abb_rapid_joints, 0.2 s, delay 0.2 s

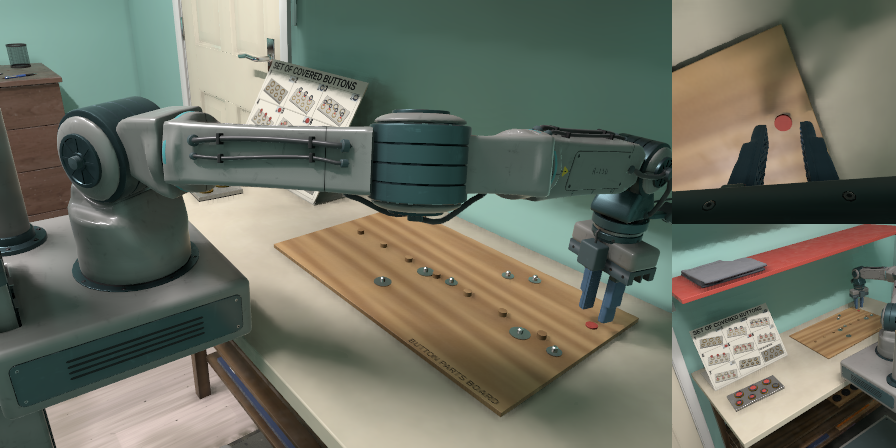R joints 62 83 75 62 -77 80 14, 618 -361 43, 0 -1 -100, -25 -97 0, 27. Torso joints 511. Base. Camera -82 -683 484, 52 74 -43, 83 -56 2
MoveAbsJ [61.7,83.2,75.4,62.4,-77.4,80.1,13.5], vmax, fine, tool0;
g_MoveTo 27.5;
Set_torso [511.4];
Set_base [0.0,0.0,0.0];

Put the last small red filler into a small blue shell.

MoveAbsJ [61.4,83.9,74.7,62.2,-77.6,79.3,13.5], vmax, fine, tool0;
Set_base [0.1,0.0,0.0];
